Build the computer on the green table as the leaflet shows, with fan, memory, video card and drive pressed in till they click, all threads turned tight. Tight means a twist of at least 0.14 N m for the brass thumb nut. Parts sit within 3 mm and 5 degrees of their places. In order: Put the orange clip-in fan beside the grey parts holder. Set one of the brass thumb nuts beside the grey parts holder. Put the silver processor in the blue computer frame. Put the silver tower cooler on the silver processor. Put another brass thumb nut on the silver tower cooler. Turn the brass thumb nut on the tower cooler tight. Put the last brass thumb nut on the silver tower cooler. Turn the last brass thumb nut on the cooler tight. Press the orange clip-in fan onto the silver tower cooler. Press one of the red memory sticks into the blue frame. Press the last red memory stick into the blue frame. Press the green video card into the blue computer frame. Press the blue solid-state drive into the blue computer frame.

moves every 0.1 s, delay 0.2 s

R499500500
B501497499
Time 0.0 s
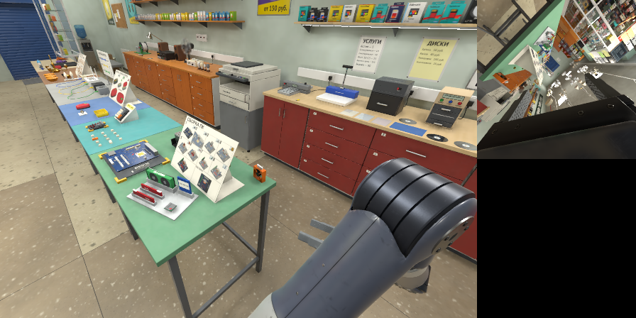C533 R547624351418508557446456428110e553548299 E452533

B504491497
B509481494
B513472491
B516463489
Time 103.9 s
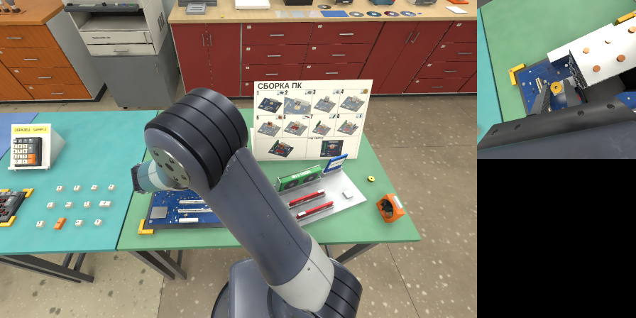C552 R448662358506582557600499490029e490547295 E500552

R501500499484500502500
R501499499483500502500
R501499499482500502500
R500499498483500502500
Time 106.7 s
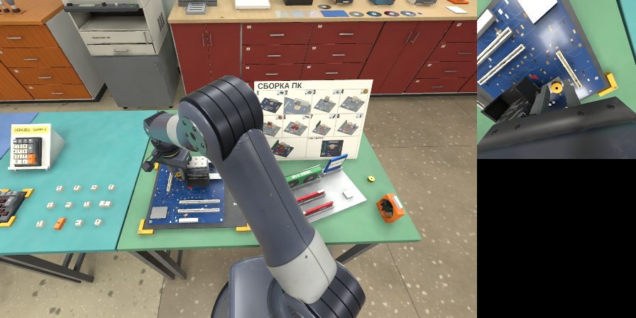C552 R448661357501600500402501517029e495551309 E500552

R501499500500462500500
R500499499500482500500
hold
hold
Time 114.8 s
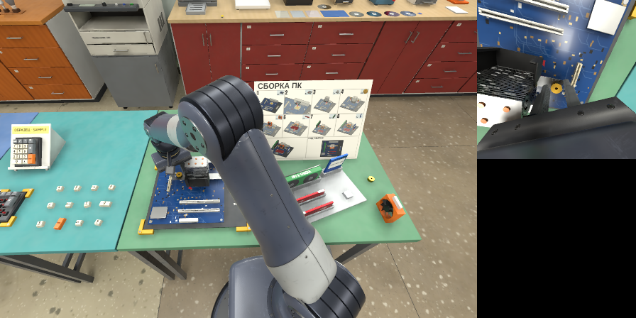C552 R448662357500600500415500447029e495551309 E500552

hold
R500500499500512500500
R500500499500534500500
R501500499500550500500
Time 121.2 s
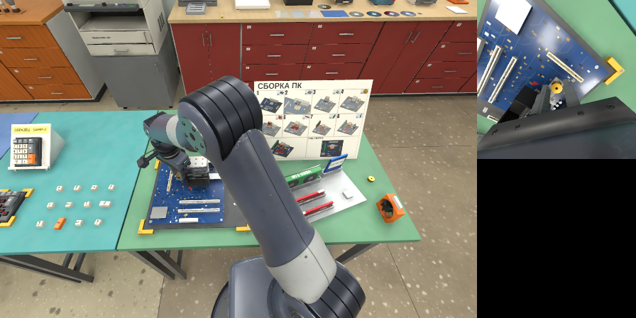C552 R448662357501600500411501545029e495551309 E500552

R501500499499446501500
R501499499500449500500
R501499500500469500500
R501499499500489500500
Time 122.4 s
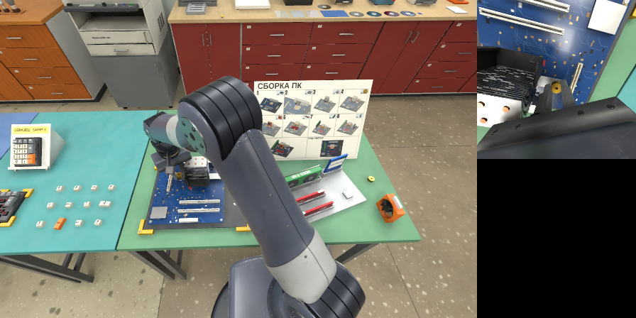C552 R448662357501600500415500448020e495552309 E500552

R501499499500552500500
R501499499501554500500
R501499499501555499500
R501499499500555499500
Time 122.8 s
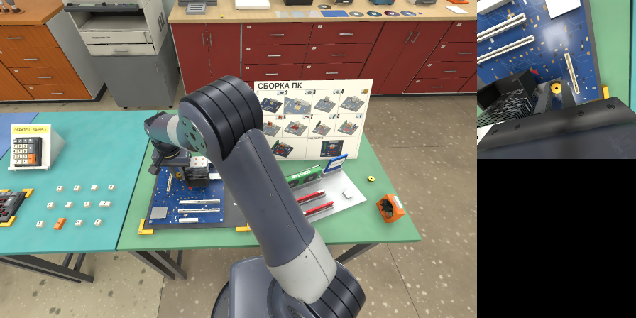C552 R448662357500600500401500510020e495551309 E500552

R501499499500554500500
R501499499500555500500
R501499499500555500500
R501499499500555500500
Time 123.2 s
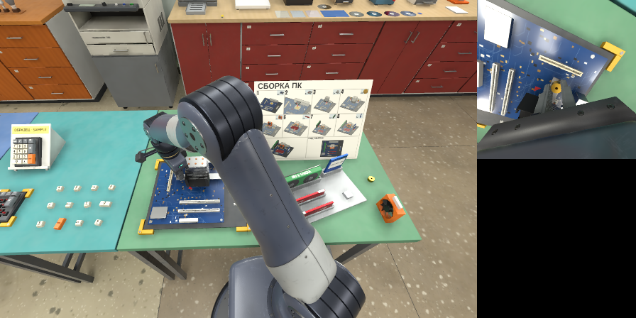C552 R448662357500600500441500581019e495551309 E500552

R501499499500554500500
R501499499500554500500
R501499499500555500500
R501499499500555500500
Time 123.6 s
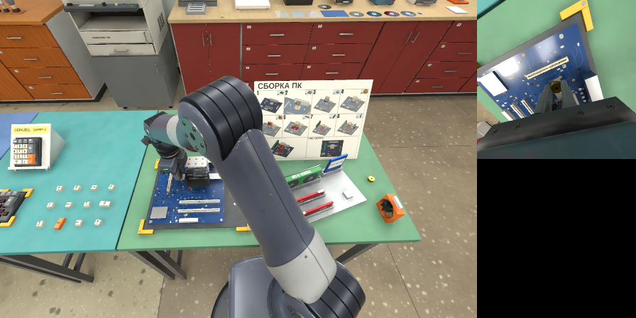C552 R448662357500600500531500595019e495551309 E500552

R501499498500555499500
R501499498500554499500
R501499498500555500500
R501499498500554500500
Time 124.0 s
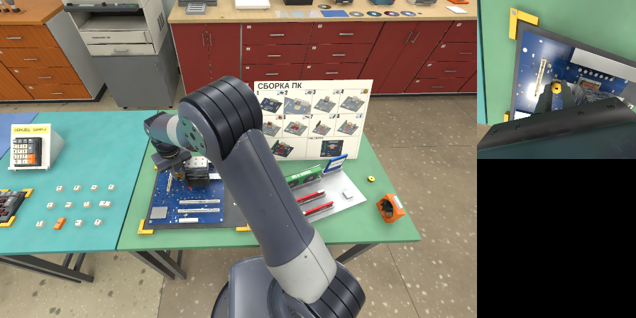C552 R448662357500600500587500550019e495552309 E500552

R501499498500554500500
R501499498500555500500
R501499498500555499500
R501499498500554499500
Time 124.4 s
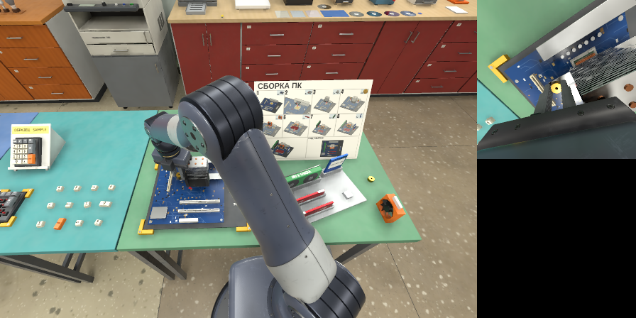C552 R448662357500600500595500470019e495551309 E500552

R500499498500555500500
R500499498500554500500
R500499498500554500500
R500499499500555500500
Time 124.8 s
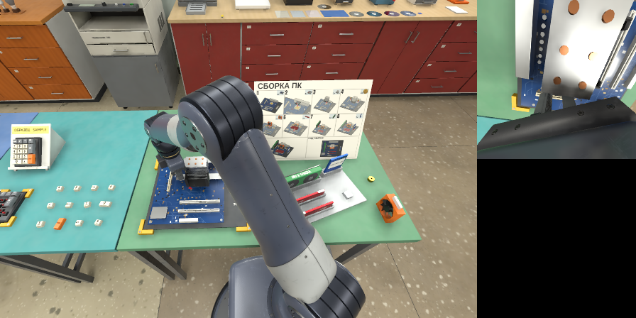C552 R448662357500600500541500409019e495551309 E500552

R500499499500554500500
R500499499501551499500
R500499499500532499500
R500499499500511500500
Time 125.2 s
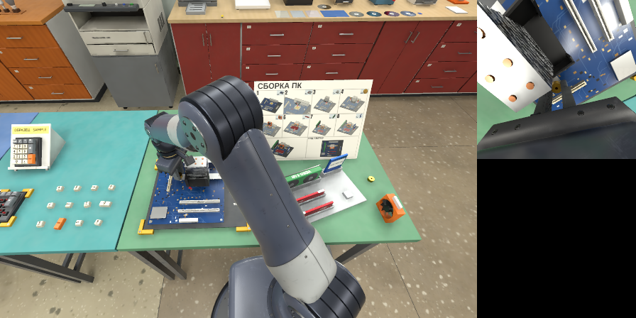C552 R448662357500600500461500408019e495551309 E500552

hold
hold
R500499499500499501510
hold
hold
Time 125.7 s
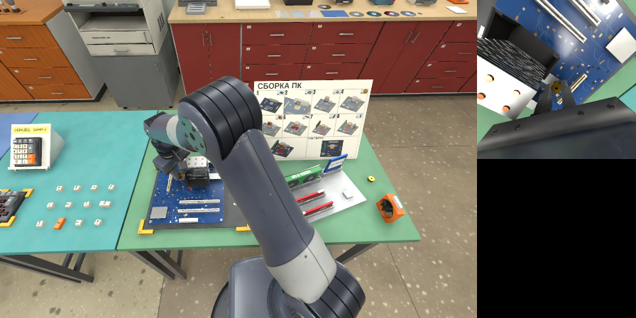C552 R448662357501600500444500417019e495552309 E500552

R501499499500500500500
R501499500500488500500
R501499500500465500500
R501500499500450500500
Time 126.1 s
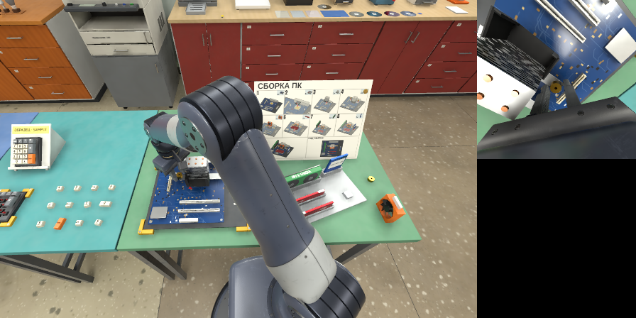C552 R448662357500600500445500417029e495552309 E500552

R501499499500446501500
R501499499500446501500
R501499500500446500500
R501499500500446500500
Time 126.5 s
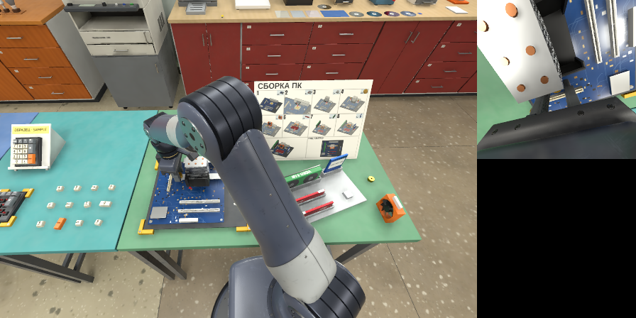C552 R448662357500600500508500400029e495551309 E500552

R501499499500445500500
R501499499500445500500
R501500499499445500500
R501500500499446500500
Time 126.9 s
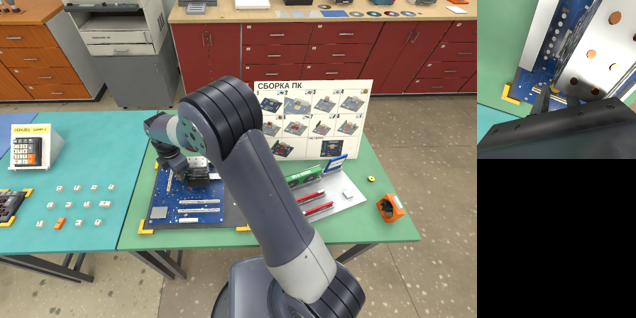C552 R448662357500600500579500438029e495551309 E500552

R501499500500446501500
R501499499500446501500
R501499499500445500500
R501499500500445500500
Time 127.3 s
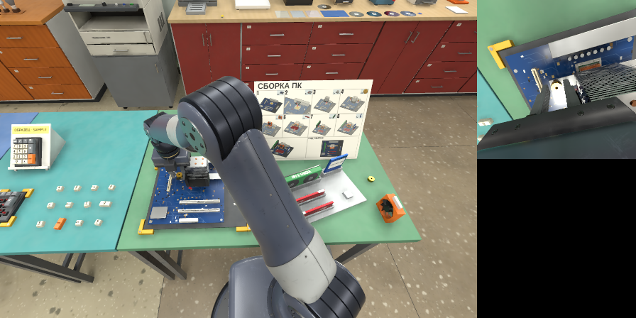C552 R448662357500600500598500517029e495551309 E500552

R501499500500446500500
R501499499500446500500
R501499499500445500500
R501499499500445500500
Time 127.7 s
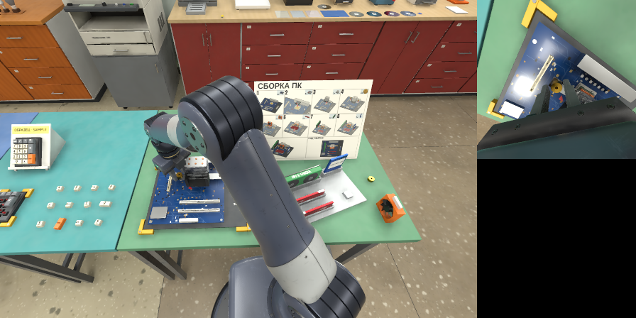C552 R448662357500600500553500585029e495551309 E500552

R501500500499446500500
R501500500499446500500
R501499499500445500500
R501498499500446501500
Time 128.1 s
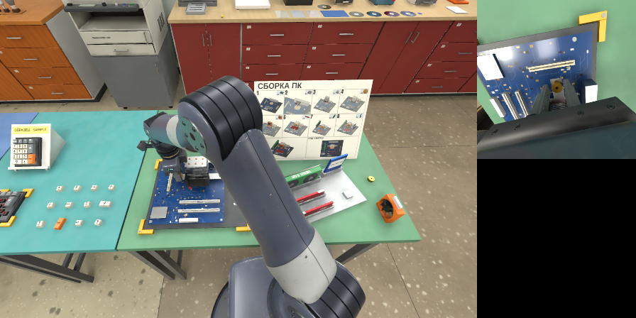C552 R448662357501600500473500596029e495552309 E500552

R500499499500446501500
R501500500500446500500
R501499499500445500500
R501499499500446501500
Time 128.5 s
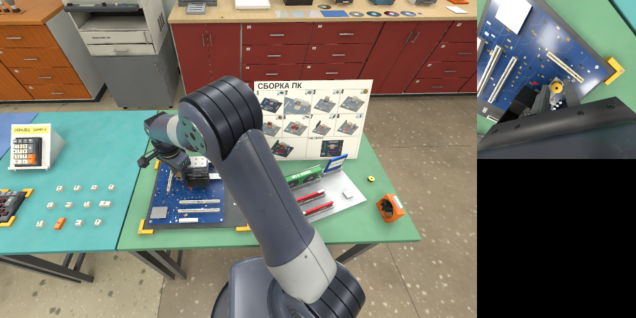C552 R448662357500600500406500535029e495552309 E500552

R501499499500445501500
R501499500500458500500
R501499500500480500500
hold
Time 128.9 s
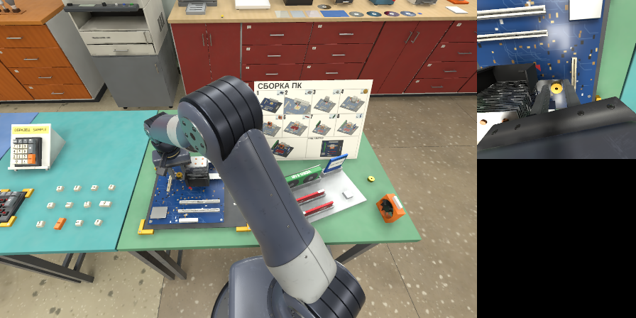C552 R448662357500600500407500463029e495551309 E500552

hold
R501499499500501500471
hold
hold
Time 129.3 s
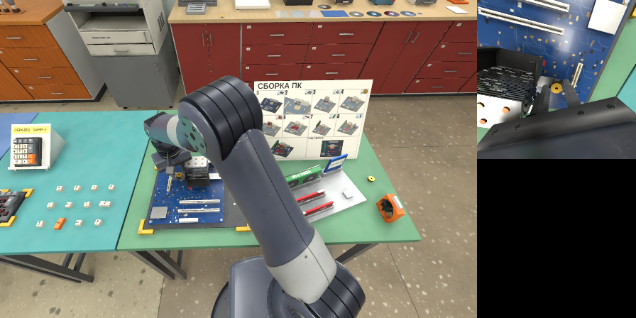C552 R448662357500600500415500447029e495551309 E500552

hold
R500500500500512500500
R500500500500534500500
R500500500501550500500
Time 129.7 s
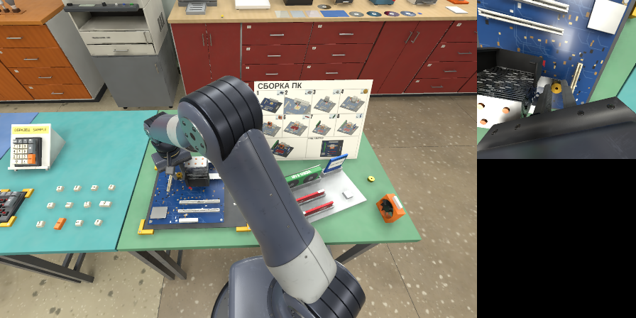C552 R448662357500600500415500448021e495551309 E500552

R501500500501555500500
R501500500501555500500
R501500500500555500500
R501500500500555500500
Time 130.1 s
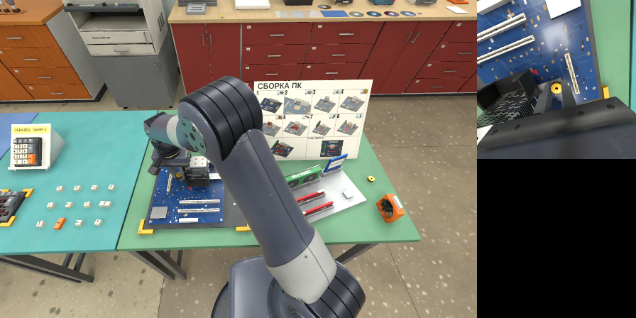C552 R448662357500600500401500510021e495551309 E500552

R501500499500555499500
R501500499500554499500
R501500499500554499500
R502500499500555500500
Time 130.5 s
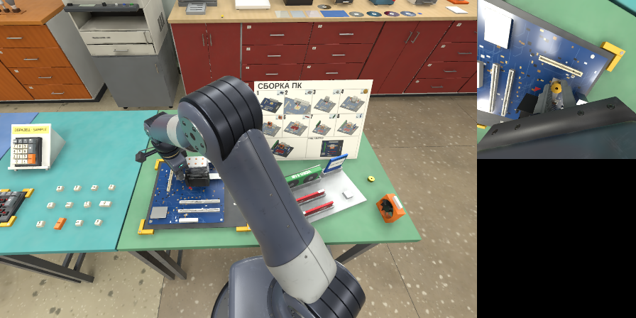C552 R448662357500600500442500581021e495551309 E500552

R502500499500555500500
R502500499500555500500
R502500499500555499500
R502500498500554499500
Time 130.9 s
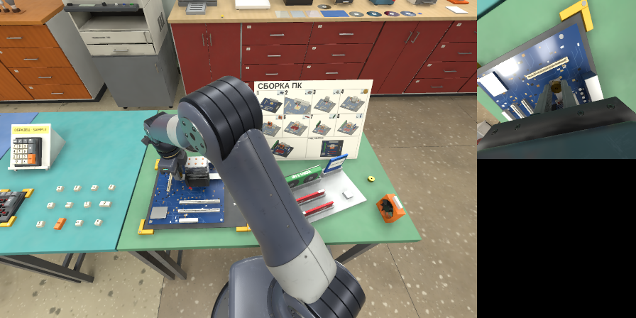C552 R448662357500600500531500595021e495552309 E500552

R501500498500555500500
R501500498500554500500
R501500498500554499500
R501500498500555499500
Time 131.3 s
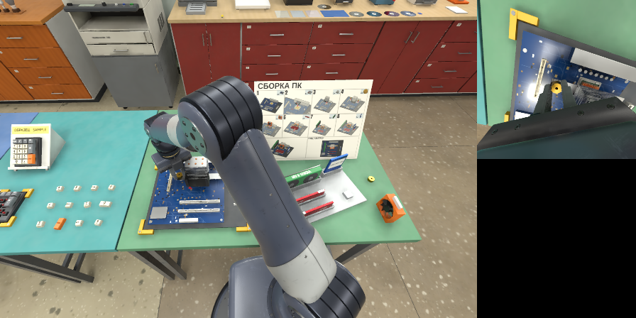C552 R448662357500600500587500550021e495552309 E500552

R501499498500555500500
R501499498500555500500
R501499498500555500500
R500499498500554499500
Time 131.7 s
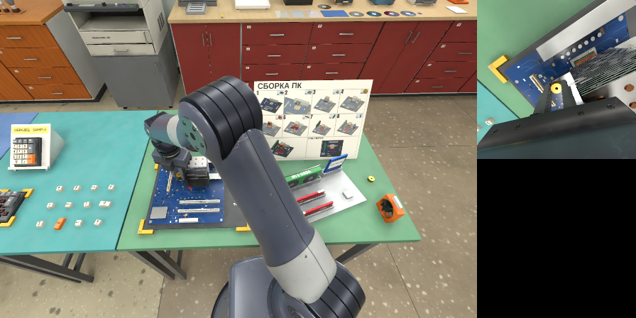C552 R448662357500600500595500470021e495552309 E500552

R500499498500554499500
R500499498500554500500
R500499498500555500500
R500499499500555500500
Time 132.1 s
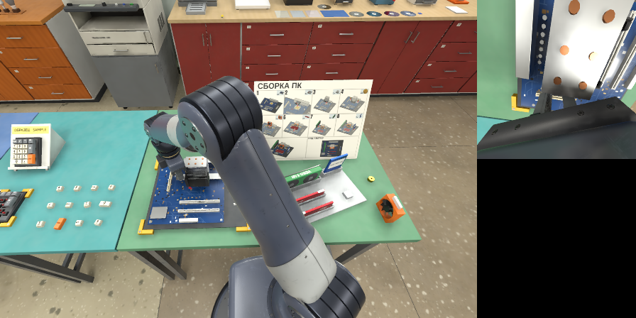C552 R448662357501600500542500409021e495552309 E500552

R500499499501555500500
R500499499501542500500
R500499499500520500500
hold
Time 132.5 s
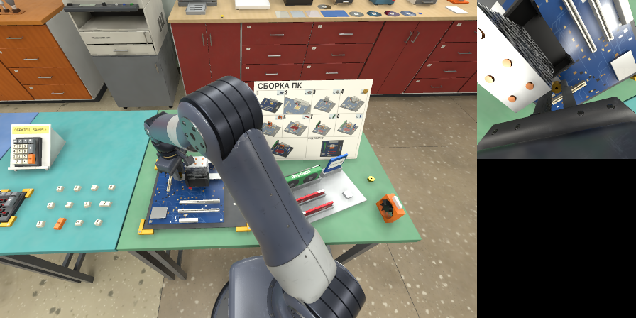C552 R448662357500600500453500412021e495552309 E500552

hold
R500499499500499500510
R500499499500499500508
hold
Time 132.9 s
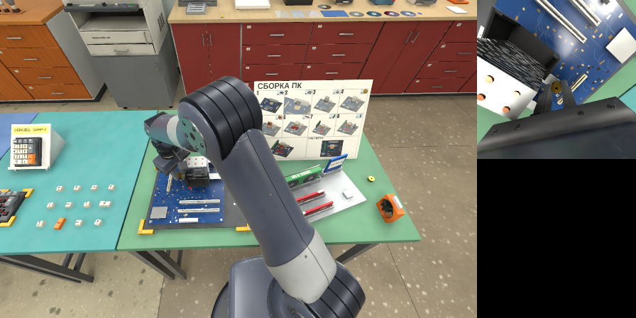C552 R448662357501600500444500417021e495552309 E500552

hold
R501499500500496500500
R501499500500477501500
R501500499500457501500
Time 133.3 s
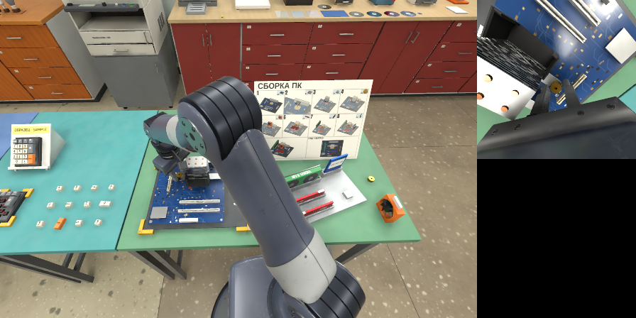C552 R448662357501600500445500416029e495552309 E500552

R501499499500448500500
R501499499500445500500
R501499500500445501500
R501499500500445501500
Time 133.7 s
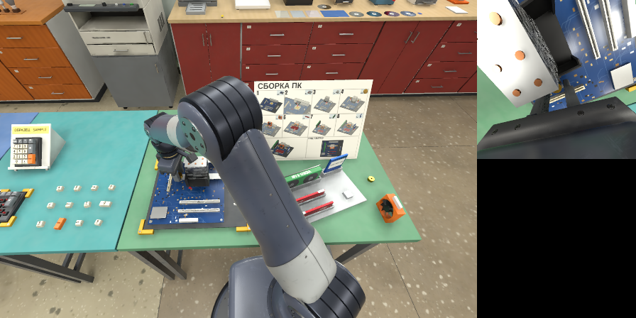C552 R448662357501600500497500400029e495552309 E500552

R501499499500446500500
R501500499500446500500
R501500499500446500500
R501499500499445500500
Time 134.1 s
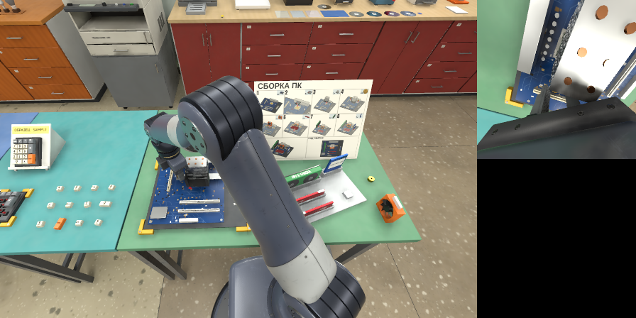C552 R448662357500600500572500431029e495551309 E500552

R501499500499446500500
R501499499500446500500
R501499499500445501500
R501499499500445501500
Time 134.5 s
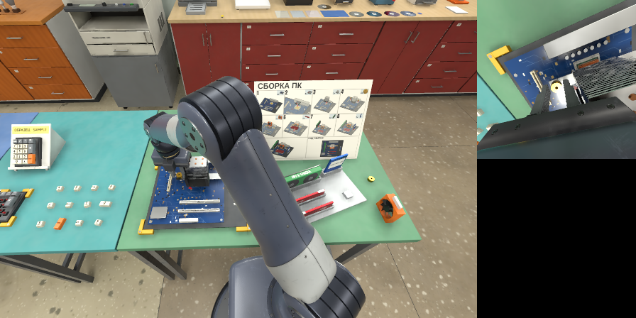C552 R448662357501600500599499517029e495552309 E500552

R501500500500445500500
R500499500500445500500
R501499499500445500500
R501499499500445500500
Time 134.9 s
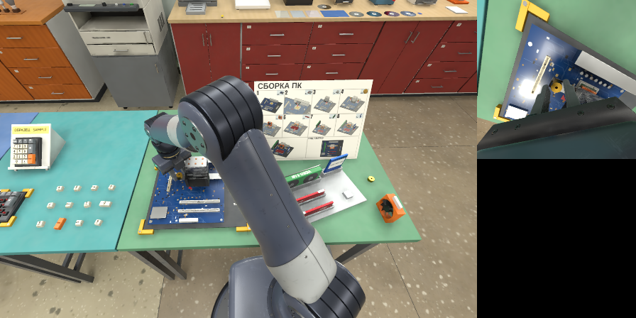C552 R448662357500600500562500579029e495552309 E500552

R501499499500446500500
R501499500500446500500
R501499500500445500500
R501500499499445500500
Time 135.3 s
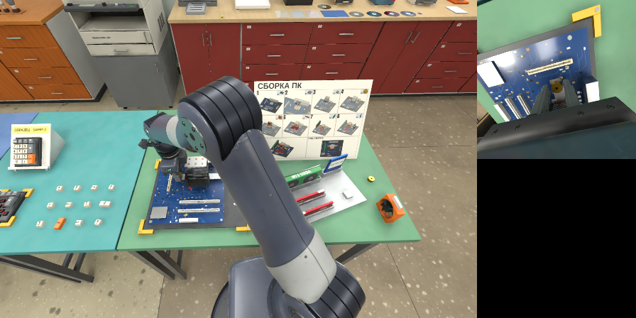C552 R448662357501600500483500599029e495552309 E500552

R501500499499446500500
R501499500500446501500
R501499500500446501500
R501499499500445500500
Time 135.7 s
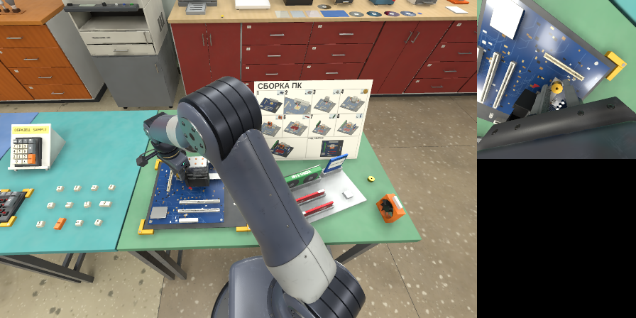C552 R448662357501600500415501553029e495552309 E500552

R501499499500445500500
R501499499500450501500
R501499500500469501500
R501499500500490500500
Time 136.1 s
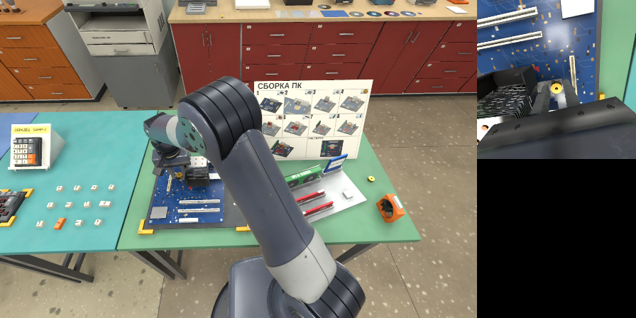C552 R448662357501600500404501473029e495552309 E500552

hold
R500499499500500500471
hold
hold
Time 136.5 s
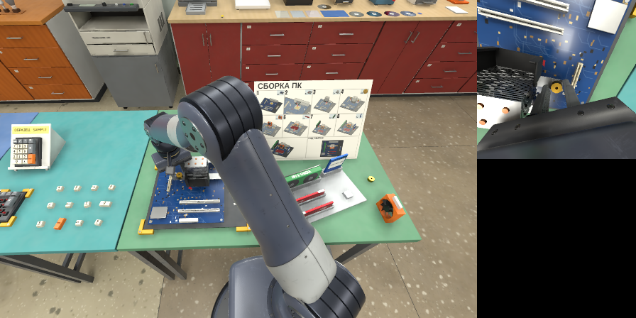C552 R448662357500600500415500448029e495552309 E500552

hold
R501500499500503500500
R501500499500521500500
R501500499500540500500
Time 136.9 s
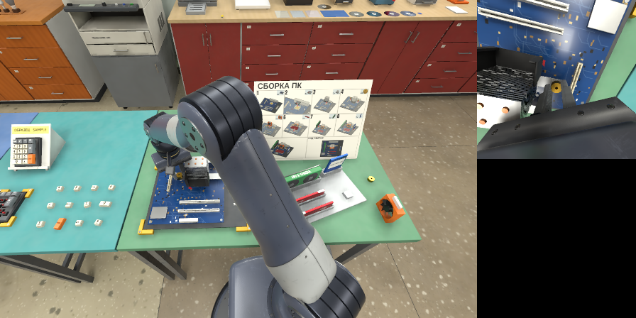C552 R448662357500600500415500448020e495552309 E500552

R501500499500548500500
R501500499501549500500
R501500499501549500500
R501499499500549500500
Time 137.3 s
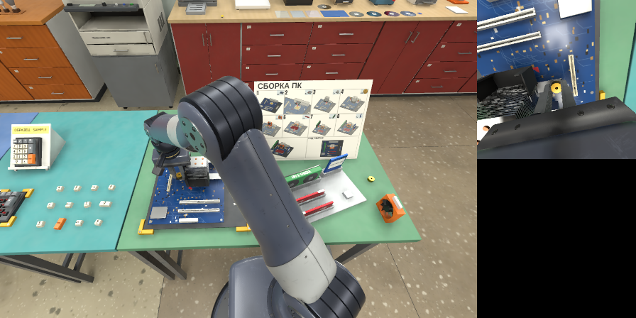C552 R448662357500600500400500496020e495552309 E500552

R501499499500550500500
R501499499500550500500
R501499499500550500500
R501499499500550500500
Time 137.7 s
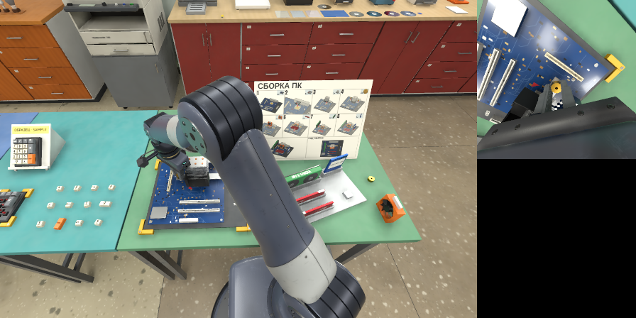C552 R448662357500600500424500566020e495551309 E500552

R501499499500549500500
R501499499500549500500
R501499499500550500500
R501499499500550500500
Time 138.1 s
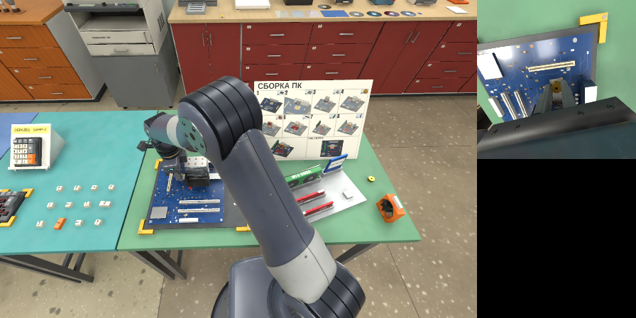C552 R448662357500600500499500600020e495552309 E500552

R501499499500550499500
R501499498500550499500
R501499498500550500500
R501499498500546500500
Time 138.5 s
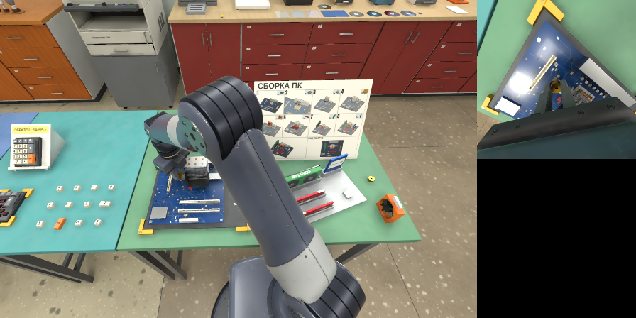C552 R448662357500600500561500579020e495552309 E500552

R501499498500529500500
hold
R501499498500502500500
hold
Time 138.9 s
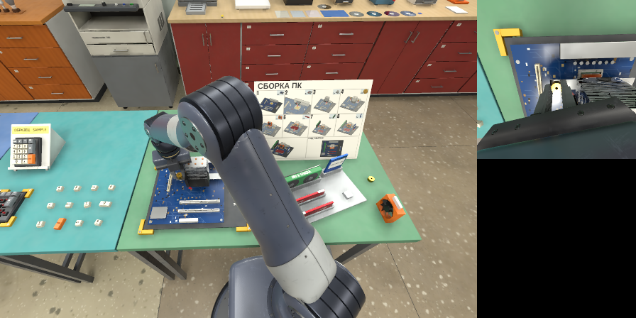C552 R448662357500600500596500528020e495552309 E500552

R501499498500504500500
R501499498500521500500
R501499498500535500500
R501499498500526500500
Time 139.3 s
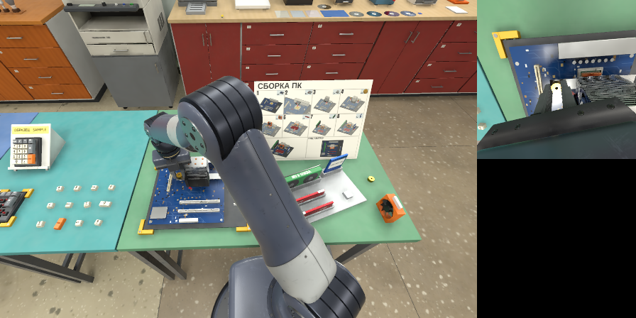C552 R448662357500600500597500525020e495552309 E500552

R501499498500511500500
hold
hold
R501499498500501500510
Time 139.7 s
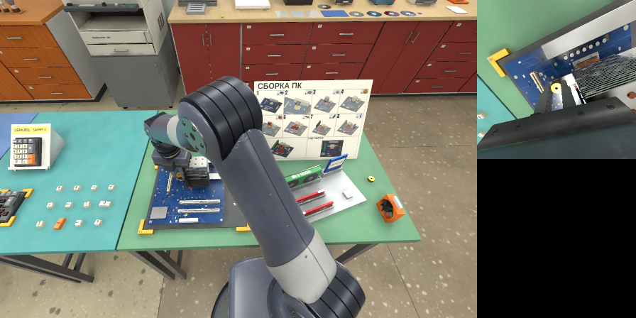C552 R448662357500600500600500491020e495552309 E500552

hold
hold
hold
hold
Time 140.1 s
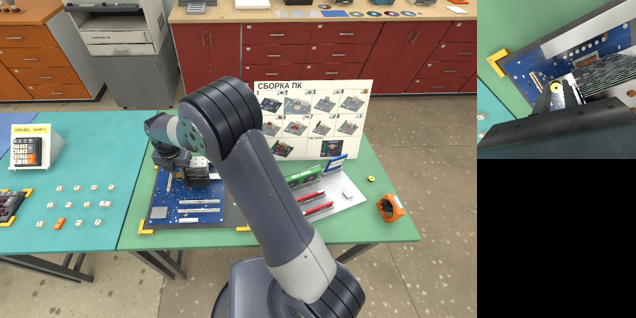C552 R448662357500600500600500491029e495552309 E500552

hold
R501488500
R501476500
R501468499
R501465499
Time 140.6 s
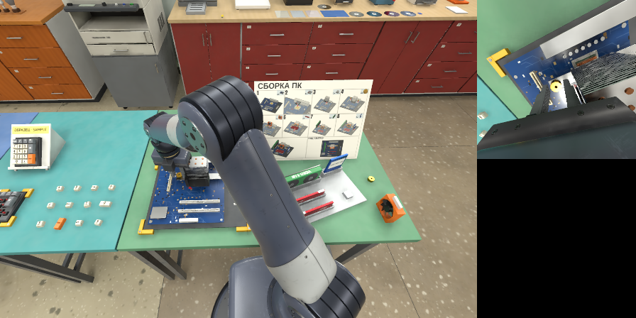C552 R448660357500600500600500490030e496551308 E500552

R503464499500499500500
R507465500501498500500
R514466501502496500500
R522469501503494500506
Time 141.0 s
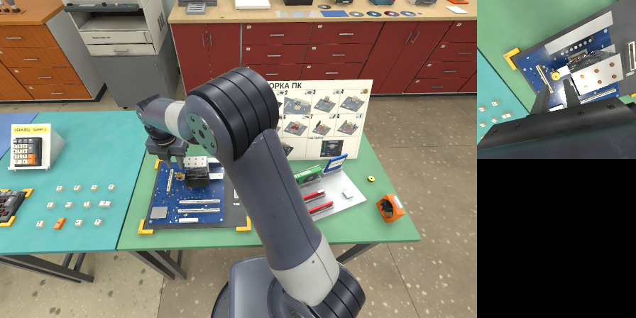C552 R448646357500600500600500491030e500545304 E500552

R534475502505491500500
R545480504507488499500
R552486504508486499500
R554491504508486498500
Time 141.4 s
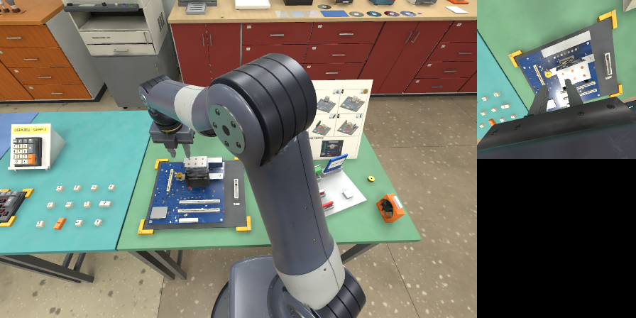C552 R458633358500600505600500500036e509538297 E500552

R555493504508486497500
R554494505508485497500
R555494505508485497500
R555494504508486496500
